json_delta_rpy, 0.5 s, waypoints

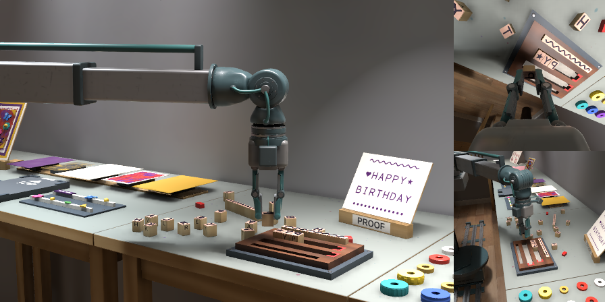R 459 -813 82, 0 0 -100, 55 -84 0, 21. Base. Camera -551 -1499 381, 78 61 -15, 61 -79 0

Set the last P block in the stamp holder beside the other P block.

{"arm": {"position": {"x": 30.8, "y": -63.9, "z": -6.3}, "rotation": {"roll": 0.2, "pitch": 0.0, "yaw": 53.4}, "grip": 0.12}}
